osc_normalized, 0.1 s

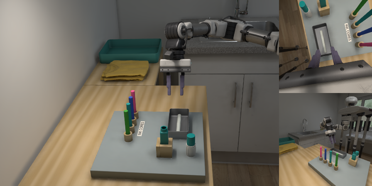R 666 245 153, -11 38 -92, 96 29 0, 34. Base. Camera 282 1298 727, 40 -79 -45, -90 -42 -6

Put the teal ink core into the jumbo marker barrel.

[0.087, 0.089, 0.055, -0.079, -0.016, -0.002, 0.37, 0.000, 0.000, 0.000]
